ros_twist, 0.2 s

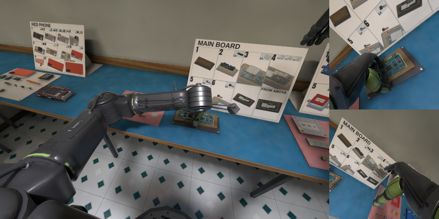R 533 -255 326, 0 0 -100, 100 0 0, 96, tips 15 -12 123, 21 106 124, 4 106 125, -13 107 122, -28 104 102. L 505 -6 14, 1 2 -100, -100 1 -1, 22, tips 17 -21 106, 17 -73 107, 6 -44 69, -10 -41 61, -21 -40 55. Base. Head 16 44. Camera 101 21 442, 69 20 -70, 27 -96 0

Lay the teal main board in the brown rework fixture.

right_twist: {linear: {x: 0.000, y: 0.000, z: 0.000}, angular: {x: 0.00, y: 0.00, z: 0.00}}
right_gripper: {position: 0.096}
right_thumb: {thumb_x: 0.000, thumb_y: 0.000, thumb_z: 0.000}
right_index: {index_x: 0.000, index_y: 0.000, index_z: 0.000}
right_middle: {middle_x: 0.000, middle_y: 0.000, middle_z: 0.000}
right_ring: {ring_x: 0.000, ring_y: 0.000, ring_z: 0.000}
right_little: {little_x: 0.000, little_y: 0.000, little_z: 0.000}
left_twist: {linear: {x: -0.001, y: -0.002, z: 0.008}, angular: {x: 0.00, y: 0.00, z: 0.00}}
left_gripper: {position: 0.020}
left_thumb: {thumb_x: -0.001, thumb_y: 0.015, thumb_z: 0.006}
left_index: {index_x: -0.003, index_y: -0.017, index_z: 0.005}
left_middle: {middle_x: 0.000, middle_y: 0.000, middle_z: 0.000}
left_ring: {ring_x: 0.000, ring_y: 0.000, ring_z: 0.000}
left_little: {little_x: 0.000, little_y: 0.000, little_z: 0.000}
cmd_vel: {linear: {x: 0.000, y: 0.000}, angular: {z: 0.00}}
head: {pan: 0.00, tilt: 0.00}
